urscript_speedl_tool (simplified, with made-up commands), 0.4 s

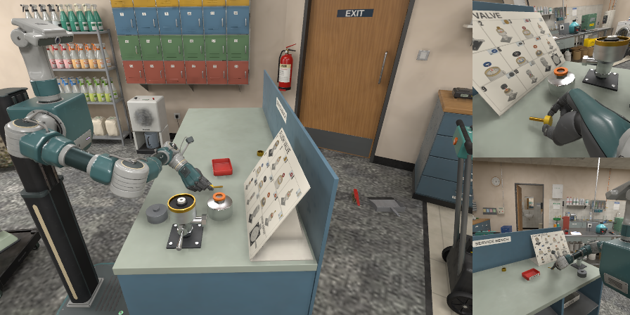R -115 616 924, 65 73 21, 32 -1 -95, 7, tips 16 32 124, 16 64 125, 7 45 63, -10 43 56, -22 42 51. Base. Camera 648, 0 46 89, 100 1 0

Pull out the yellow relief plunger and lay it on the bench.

speedl(in_tool([-0.010, 0.001, 0.012, 0.00, 0.00, 0.00]), a=5)
rq_move(236)
set_thumb([-0.003, -0.028, 0.007])
set_index([-0.003, 0.024, 0.006])
set_middle([0.000, 0.000, 0.000])
set_ring([0.000, 0.000, 0.000])
set_little([0.000, 0.000, 0.000])
set_base([0.000, 0.000, 0.000])
